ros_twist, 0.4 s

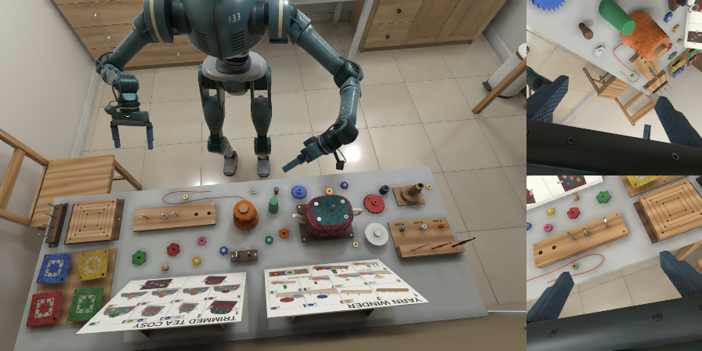R 484 -295 229, 70 -2 -71, -1 -100 1, 110. L 531 283 214, 18 -68 -72, 61 -50 62, 110. Base. Camera 989 216 1052, -44 -4 -90, -5 100 -2

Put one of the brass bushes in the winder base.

right_twist: {linear: {x: 0.000, y: 0.000, z: 0.000}, angular: {x: 0.00, y: 0.00, z: 0.00}}
right_gripper: {position: 0.110}
left_twist: {linear: {x: -0.034, y: 0.208, z: -0.064}, angular: {x: 1.07, y: 0.25, z: 0.00}}
left_gripper: {position: 0.110}
cmd_vel: {linear: {x: 0.000, y: 0.000}, angular: {z: 0.000}}
